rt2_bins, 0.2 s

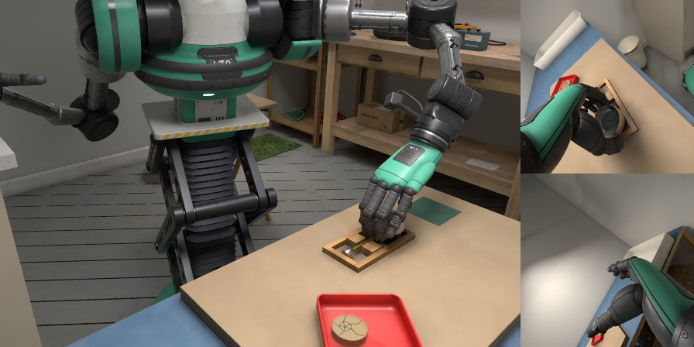R 318 -385 1099, 70 71 11, 71 -70 4, 96, tips 15 -12 123, 21 106 124, 4 106 125, -13 107 122, -28 104 102. L 522 153 876, -2 1 -100, -22 98 1, 66, tips 15 -6 124, 21 -87 125, 4 -87 125, -12 -88 122, -28 -89 109. Base. Camera 1026 -291 1248, -84 36 -41, 39 92 1

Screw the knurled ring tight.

0 128 128 128 128 128 128 0 128 128 128 128 128 128 128 128 128 128 128 128 128 128 128 128 128 128 128 129 183 81 128 128 128 128 128 128 128 128 128 128 128 128 128 128 128 128 128 128
